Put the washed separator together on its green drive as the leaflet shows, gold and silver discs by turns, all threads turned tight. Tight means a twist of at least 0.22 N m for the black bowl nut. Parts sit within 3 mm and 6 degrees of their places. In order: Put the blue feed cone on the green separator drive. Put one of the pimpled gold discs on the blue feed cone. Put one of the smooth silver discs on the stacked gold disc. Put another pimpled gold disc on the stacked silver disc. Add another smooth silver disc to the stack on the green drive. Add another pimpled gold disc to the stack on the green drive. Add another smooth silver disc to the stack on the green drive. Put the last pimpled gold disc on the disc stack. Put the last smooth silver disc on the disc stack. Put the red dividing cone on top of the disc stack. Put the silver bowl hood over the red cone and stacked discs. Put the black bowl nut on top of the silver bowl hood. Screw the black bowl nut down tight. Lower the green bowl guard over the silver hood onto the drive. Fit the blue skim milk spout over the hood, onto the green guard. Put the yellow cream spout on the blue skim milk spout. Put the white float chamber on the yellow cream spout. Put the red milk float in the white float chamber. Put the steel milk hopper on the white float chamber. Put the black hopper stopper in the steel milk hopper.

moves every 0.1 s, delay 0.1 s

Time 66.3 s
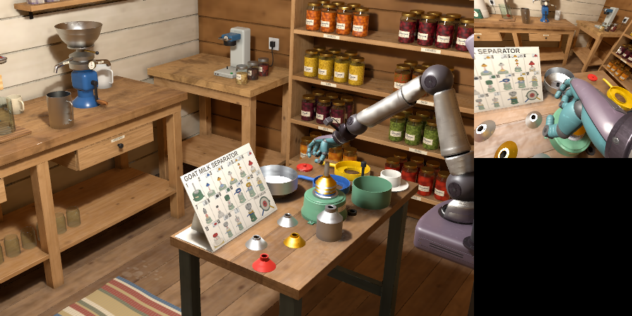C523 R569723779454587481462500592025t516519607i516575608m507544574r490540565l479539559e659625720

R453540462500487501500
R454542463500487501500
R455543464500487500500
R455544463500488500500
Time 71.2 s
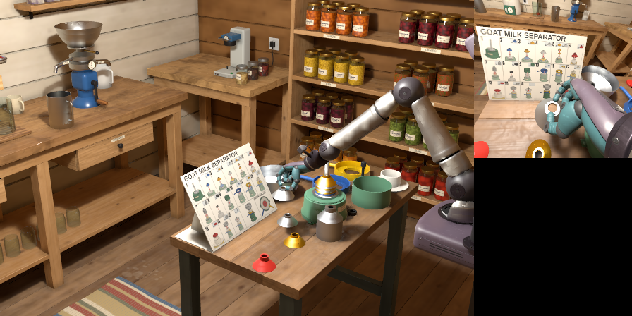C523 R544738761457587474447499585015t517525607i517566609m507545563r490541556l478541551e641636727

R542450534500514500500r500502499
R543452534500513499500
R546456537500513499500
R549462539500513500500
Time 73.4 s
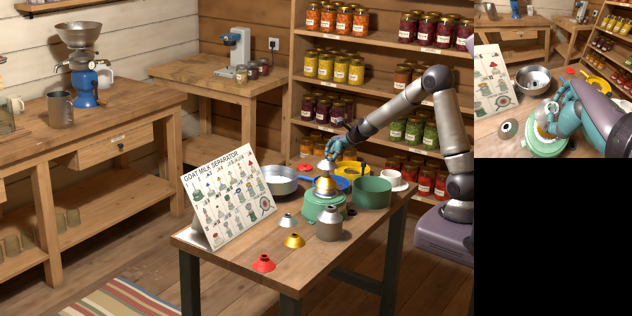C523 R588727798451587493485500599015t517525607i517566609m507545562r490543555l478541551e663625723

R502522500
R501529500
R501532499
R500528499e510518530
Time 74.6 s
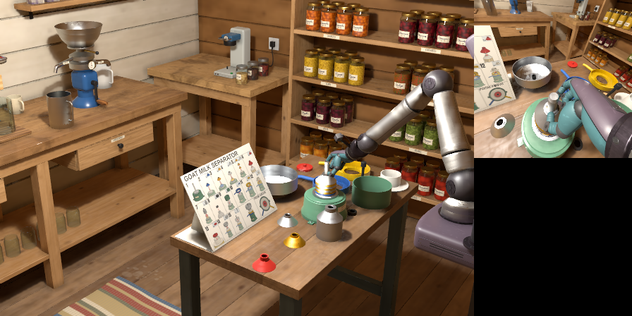C523 R589743798451587492485500599014t517526607i517565609m507545562r490543555l478541551e668634740

R500498499t500496500i500503500
R501496499t499494500i499506499
R508487501500499500500t500494500i499509499m500499505r500498504l500499504
R515474502500496500500t500497499m500498507l500499503
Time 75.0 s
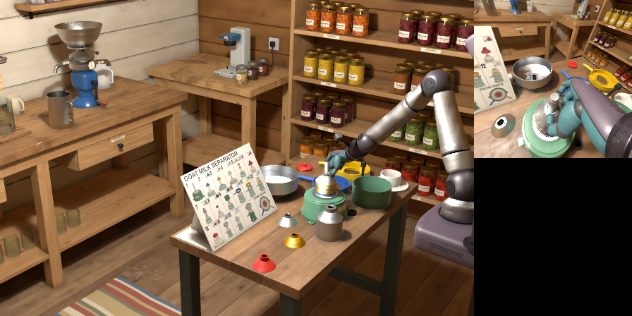C523 R589742798451587492485500599021t516521607i517569608m507545562r490543556l478541551e668634739

R516454502500490500500m500499508r500498507l501498505
R509439497500484500500i500501500m500500506r500500504l500500503
R492442482500478500500m500500505r500500504l500500503
R476457464500475500500
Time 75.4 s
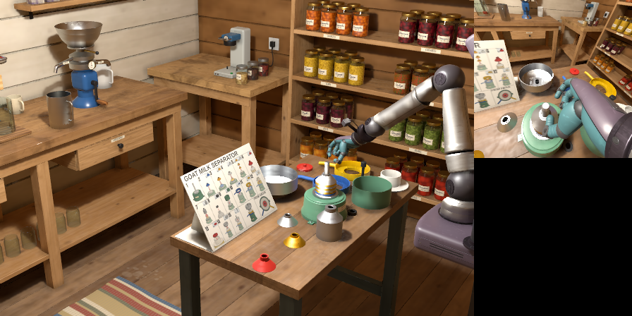C523 R593725798452587486472500596025t516519607i516575608m507544572r490541562l478540556e674627731

R465485451500472500500r500500502l501500502
R460509445500471500500r500500502
R461531446500469500500
R463542449500469501500r500499501l500499501
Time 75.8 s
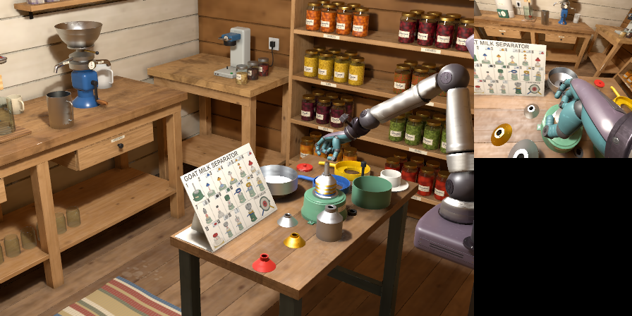C523 R580721780461587470440500580025t516519606i516575608m507543574r490541565l479540558e677626729

R466548453499468501500
R467551454499469501500
R467553454500469501500
R467553454500470501500
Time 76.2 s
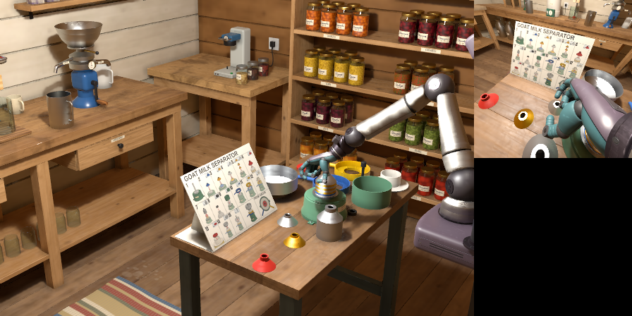C523 R568739762475587457414500551025t516519606i516575608m507543574r490540566l478539559e673639747

R468554455500472500500
R470556458500474500500
R476557465500478500500
R482554473500482501500
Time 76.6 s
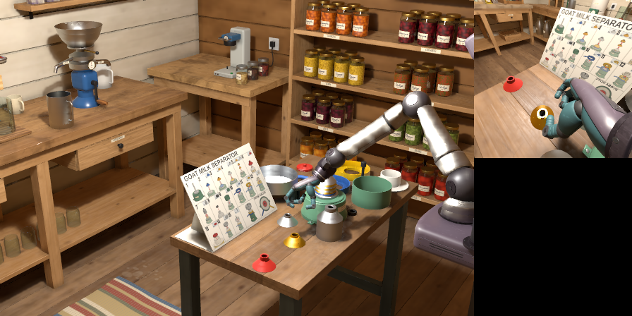C523 R557759746492586450402500517025t516519606i516575608m507543574r490540566l478539559e659658759

R490544484500488501500
R496532493
R500518498501498500500
hold
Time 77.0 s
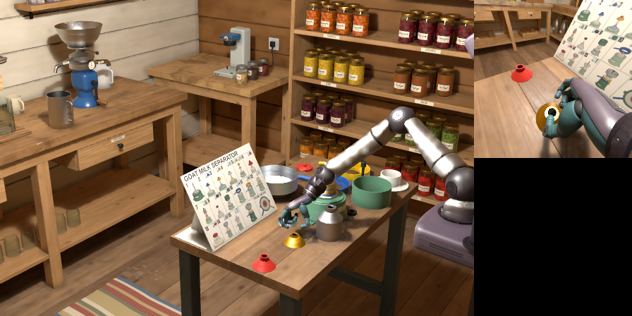C523 R553775741498586450400500503025t516519606i516575608m507543574r490540566l478539559e650674763

R501501500500500500500
hold
hold
R501504500
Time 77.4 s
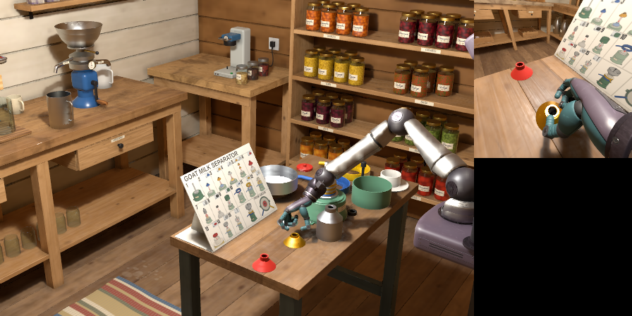C523 R553776741499586450400500503025t516519606i516575608m507543574r490540566l478539559e649676764

R501509500
R501512500
R500510499
R500506499
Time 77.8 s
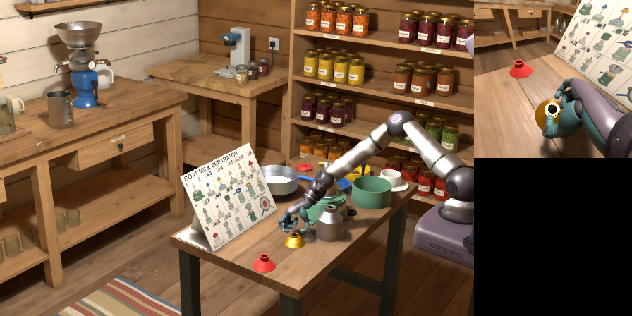C523 R553779741498586450400500503025t516519606i516575608m507543574r490540566l478539559e649678764

hold
R501500500
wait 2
R501500500t501511500i501488500
hold
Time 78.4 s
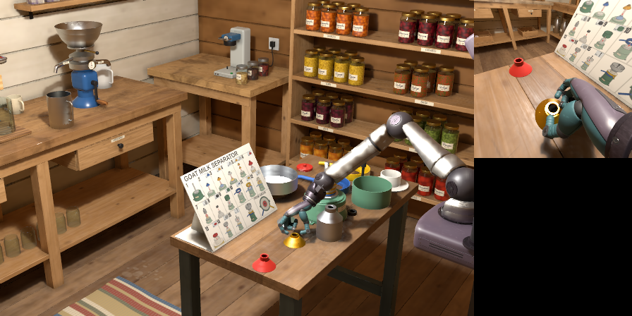C523 R553780741498586450400500503024t517519606i516574608m507543574r490540566l478539559e648679765

Rt501509500i502489500
R501500499t500503500i500499499
Rt500499498i501495497m500500499r500500499l501500499
Rt500504496i502491495m500500497r500500497l501500497
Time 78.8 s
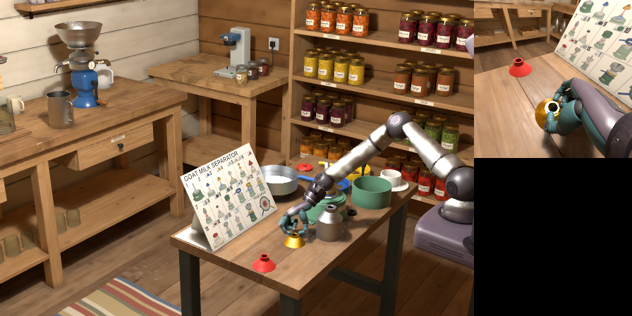C523 R553780741498586450400500503014t517526608i517567609m507543574r490540566l478539559e648679765

Rt500507496i502489495
R501497500m500500497r500500497l501500497
R501485500500501500500t501510496i502487495m500500497r500500497
R503470503500504500500m500500497l501501498
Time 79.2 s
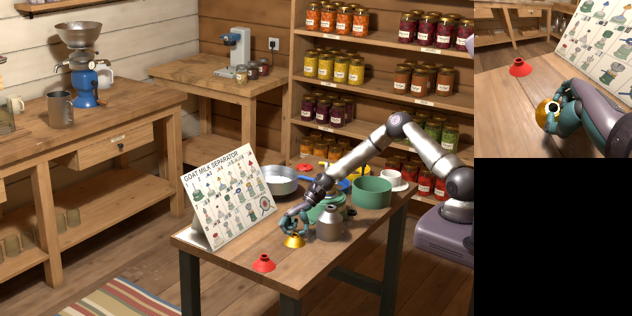C523 R553780741499586450400500503014t517526607i518565608m507543570r490540562l479539556e648679765

R509452513500511500500m500500497r500500497l500501498
R517442524500518500500
R523437533500524500500t501511495m500500497r500501497l500500498
R526437537500528500500
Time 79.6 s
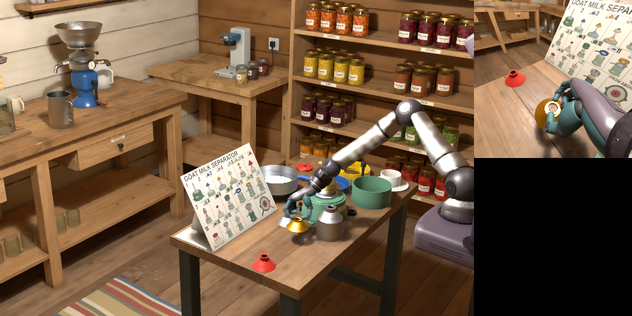C523 R557763746491587451402500518014t517526607i518565609m507543567r490540559l479540553e655666762

R527438539500531500500m500500497r500501498l500501498
R527439539500533500500
R527439539500534500500
R527440538500534500500i502487493m500501499r499501499l500501499
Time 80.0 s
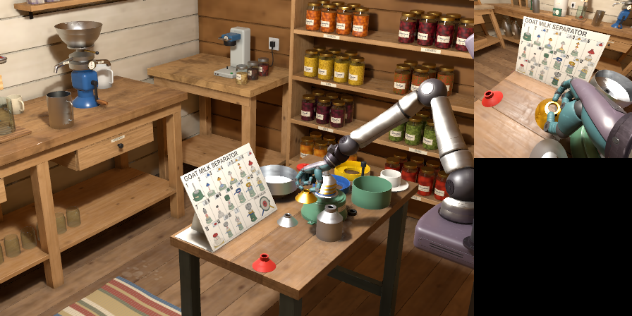C523 R565741761472587458417500555013t517526607i518565609m507543564r490541557l478541551e669645752

R527441539500534500500
R528443540500534500500
R531448545500533500500t502510495i501487493r500502499
R534458550500531500500
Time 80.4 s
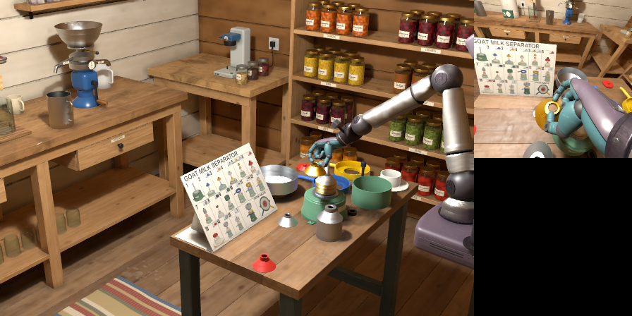C523 R575720776457586473447500585014t517526607i519565609m507544563r490542556l478542551e672626729

R535480553501527500500
R533502549501523499500
R523518535500517499500
R513522518500511500500
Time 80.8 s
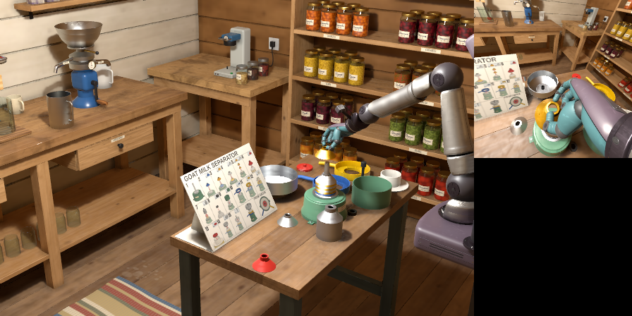C523 R586714795451587489478500598014t518526607i517565609m507544563r490543556l478542550e667622716

R505517506500506500500
hold
hold
hold
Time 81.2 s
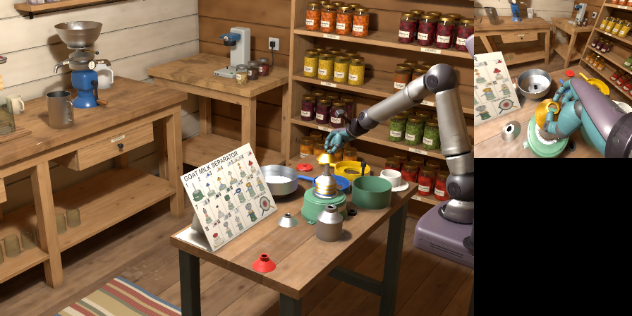C523 R588719798450586493485500599014t518526607i517565609m507544563r490543556l478542550e663623718

hold
R501500499
hold
R501500498
R501500499
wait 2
R501511500
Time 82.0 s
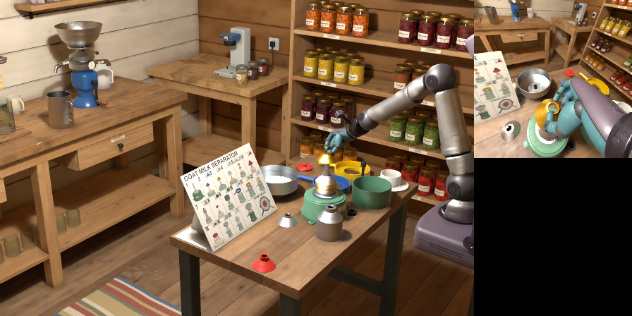C523 R588720798451587493485500599014t518526607i517565609m507544563r490543556l478542550e663623718

R501521500
R502524500
R501519500
R501514499
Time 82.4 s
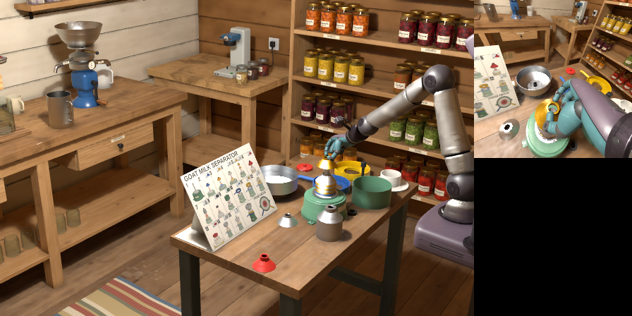C523 R588726798451587492485500599014t519526607i517565609m507544563r490543556l478542550e663625723

R501514499
R501518499
R502524500t499510495m500501500
R501527499
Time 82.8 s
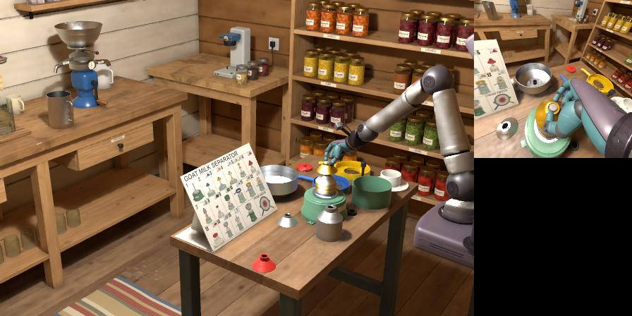C523 R588733798451587493485500599014t519526607i517565609m507544563r490543556l478542550e664627728

R501525499
R501516499
hold
hold
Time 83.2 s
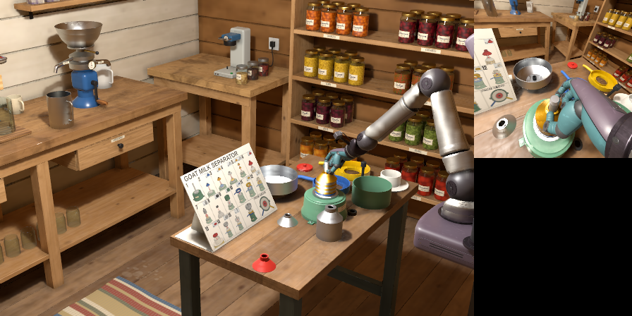C523 R588741798451587492485500599014t518526607i517565609m507545563r490543556l478542550e664632735

hold
Rt499508497i502490495
Rt500503499i501496499
R501498500t500499500i500501500
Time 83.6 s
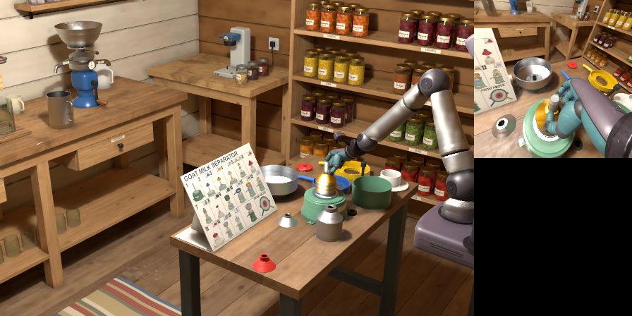C523 R588741798451587493485500599014t518526608i517565609m507545563r490543556l478542550e664632735

R502496500t500496500i499503500
R507488500t499494500i499506500
R513478501500502500500t499494500i499509499m500499505r500498504l500498504
R515460501500505500500t499497499m500498507l500499503
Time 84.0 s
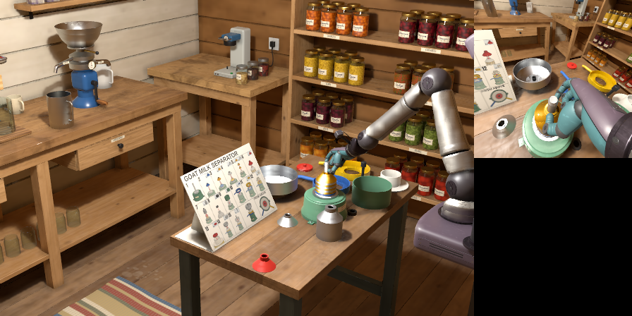C523 R589738798451587493485500599021t518521607i517569609m507545563r490543556l478542551e665631734

R510446500500508500500m500498508r500498507l501498506
R498449496500508500500m500500506r500499504l501499503
R485461492500508500500r500500504e466490448
R478473490500508500500m499500502r500500502l500500502e466498457
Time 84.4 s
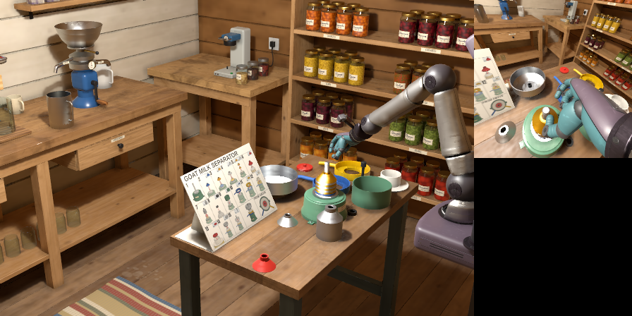C523 R591722798450587497494500600025t517519606i516575608m507543572r490541563l479539556e661623717

R473479488500508500500r500500502e464503461
R466489484500509500500m500500501r500500502e458510461
R458498481501511500500l500500502e449517460
R453513479501513500500r500499501
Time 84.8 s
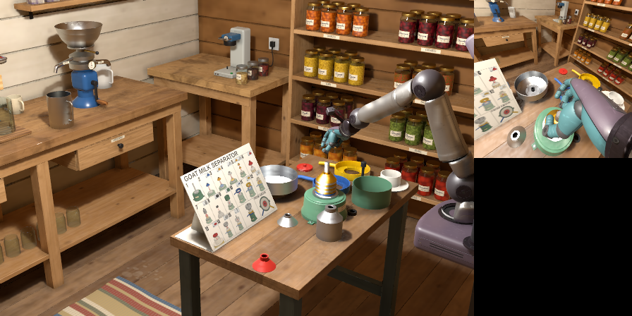C523 R581716793450587502505501600025t517519606i516575608m506543574r490541565l478539558e648624703

R452529479501515500500l501500501
R457545480500516500500
R465557484501516500500
R474563487501516500500
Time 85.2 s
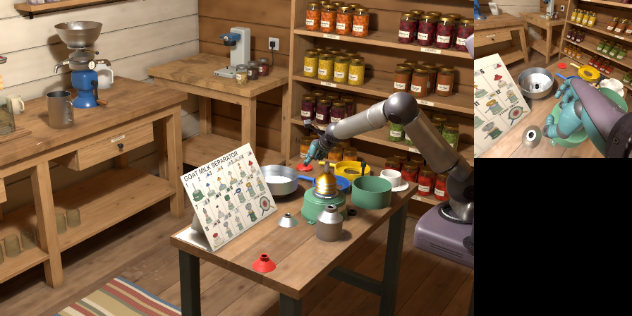C523 R564728787452587511523500597025t517519606i516575608m506544574r490540566l479539559e625637688

R478566490500515501500
R480567490500515501500
R480568491500514501500
R482564491500512500500
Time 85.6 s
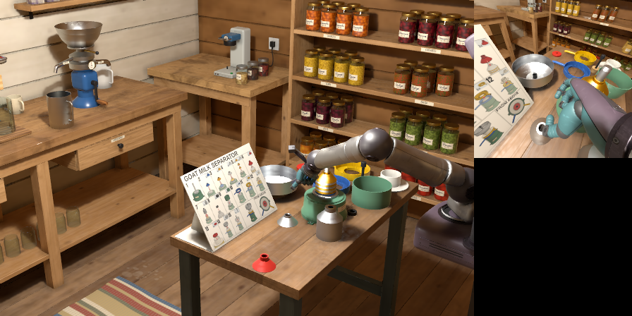C523 R555752783455587521541500591025t517519606i516575608m506544574r490540566l479539559e606663677

R485558492500510500500
R491546495500507500500
R496535497500504500500
R499521499
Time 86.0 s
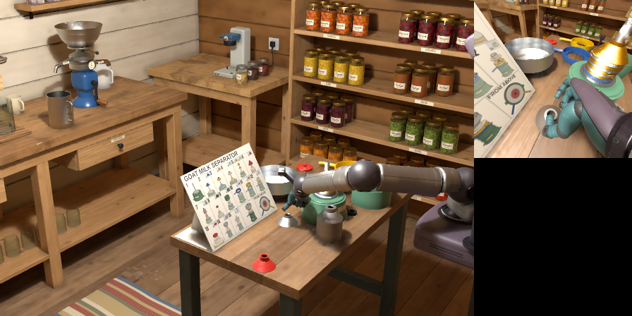C523 R550772781458587526552500586025t517519606i516575608m506544574r490540566l479539559e598687673

hold
hold
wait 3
R502499501
R502498501
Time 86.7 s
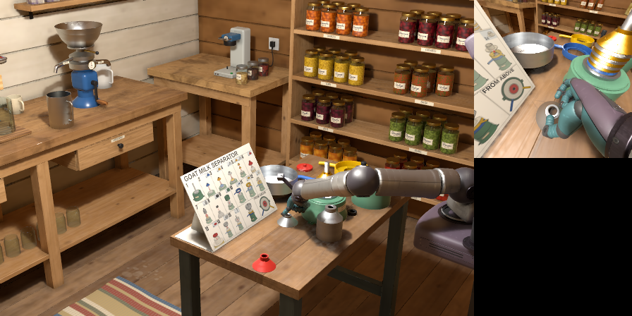C523 R549776781458587526552500585025t517519606i516575608m506544574r490540566l479539559e597692673

hold
hold
hold
R501505500
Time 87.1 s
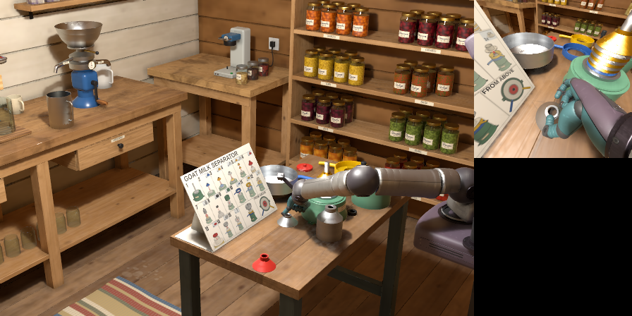C523 R550776781458587526552500585025t517519606i516575608m506544574r490540566l479539559e597692674

R501510500
R501513500
R502510501
R502506501
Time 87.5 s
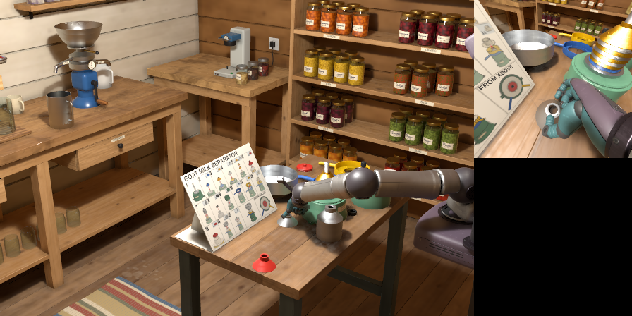C523 R549779781458587526552500585025t517519606i516575608m506544574r490540566l479539559e597694674

hold
hold
hold
R501500499t500505500i501494500
Rt501511500i502488500
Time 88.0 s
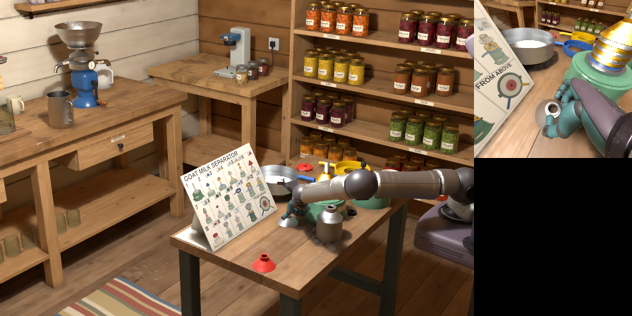C523 R550780781458587526552500585025t517520606i516575608m506544574r490540566l479539559e597695674

R501500500i502488500
Rt500508500i500495500
Rt499496499i500498498
Rt499501497i501493496m500500498r500501498l500500498
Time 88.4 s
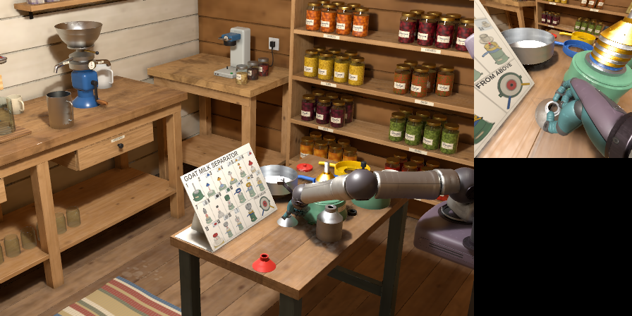C523 R550780781458587526552500585013t517527608i517567609m506544574r490540566l479539559e597695674

R501500500t500505496i502490494m500500497r500500497
R501497500t501509497i502491496m500500497r500500497l501500497
R501486500t501511496i502488496m500500497r500500497
R501472500m500500497r500500497l501500498
